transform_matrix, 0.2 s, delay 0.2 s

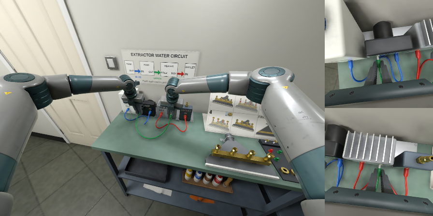R 715 -44 57, 29 0 -96, -18 -98 -6, 14. L 754 174 57, 27 -11 -96, -19 -98 5, 13. Camera 145 2 523, 82 1 -57, 2 -100 0
right matrix: 0.939 -0.184 0.290 0.715 -0.192 -0.981 -0.001 -0.044 0.285 -0.055 -0.957 0.057; gripper: 0.014
left matrix: 0.943 -0.193 0.272 0.754 -0.170 -0.980 -0.107 0.174 0.288 0.055 -0.956 0.057; gripper: 0.013

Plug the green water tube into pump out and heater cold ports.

right matrix: 0.939 -0.184 0.292 0.720 -0.192 -0.981 -0.001 -0.044 0.286 -0.055 -0.957 0.057; gripper: 0.000
left matrix: 0.942 -0.193 0.276 0.759 -0.169 -0.980 -0.107 0.173 0.291 0.055 -0.955 0.057; gripper: 0.000
